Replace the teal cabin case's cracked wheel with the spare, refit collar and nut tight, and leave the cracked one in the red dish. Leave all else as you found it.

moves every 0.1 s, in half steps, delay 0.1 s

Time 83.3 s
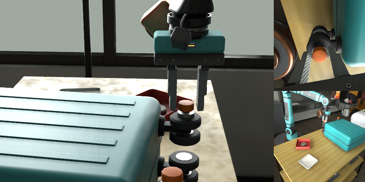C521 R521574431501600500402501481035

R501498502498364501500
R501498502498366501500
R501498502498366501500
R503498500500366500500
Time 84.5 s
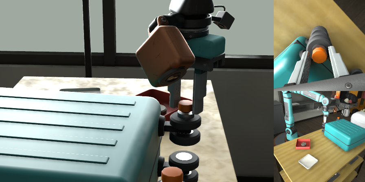C521 R521574432500600500587500450035

R503496500500488500500
R503498500500500500465
hold
hold
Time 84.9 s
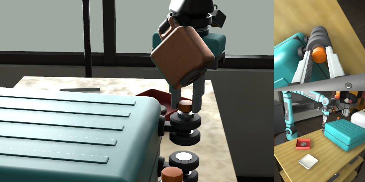C521 R521574432500600500589500455026

hold
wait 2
R503498500500546500500
R503498500500592500500
R503498500500626500500
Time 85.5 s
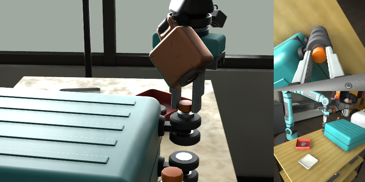C521 R521574432500600500582500443026

R503498500500634500500
R503498500501636502500
R503498500501636502500
R503498500500634500500
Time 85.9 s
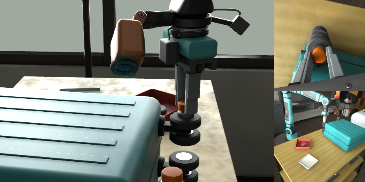C521 R521574431500600500504500400026

R503498500500634500500
R503498500500634500500
R503498500502636499500
R503498500502636499500
